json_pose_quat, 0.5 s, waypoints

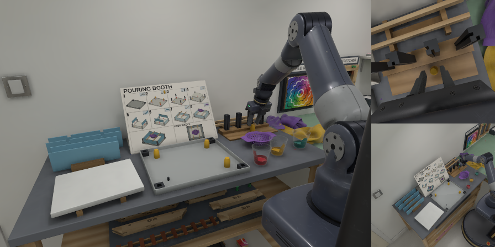R 646 -159 57, 33 -1 -94, 0 -100 0, 36. Base. Camera -234 516 443, 89 -31 -34, -35 -94 -4
{"arm": {"position": [0.646, -0.159, 0.057], "rotation": [0.003, 0.986, -0.002, 0.170], "gripper": 0.036}, "base": [0.000, 0.000, 0.000]}

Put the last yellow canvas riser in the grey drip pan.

{"arm": {"position": [0.646, -0.159, 0.027]}}
